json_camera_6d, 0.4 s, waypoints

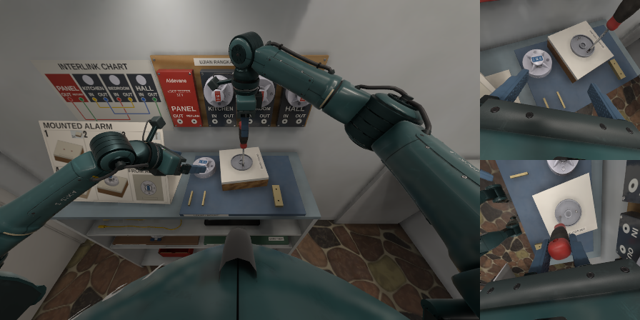R 13 -97 504, 0 68 73, -4 -73 68, 33. L -159 5 501, 42 10 90, 81 40 -42, 105. Base. Head -1 45. Camera 1352, 0 -71 -71
{"right": {"position": [0.013, -0.097, 0.504], "rotation": [-0.999, 0.024, -0.026, -0.035, -0.729, 0.684], "gripper": 0.033}, "left": {"position": [-0.159, 0.005, 0.501], "rotation": [0.402, -0.911, -0.086, 0.814, 0.399, -0.422], "gripper": 0.105}, "base": [0.000, 0.000, 0.000], "head": [-0.009, 0.785]}

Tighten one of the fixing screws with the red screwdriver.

{"right": {"position": [0.013, -0.103, 0.501], "rotation": [-0.942, 0.243, -0.231, -0.335, -0.685, 0.646], "gripper": 0.000}, "left": {"position": [-0.160, 0.005, 0.501], "rotation": [0.407, -0.909, -0.092, 0.810, 0.406, -0.424], "gripper": 0.105}, "base": [0.000, 0.000, 0.000], "head": [-0.009, 0.785]}
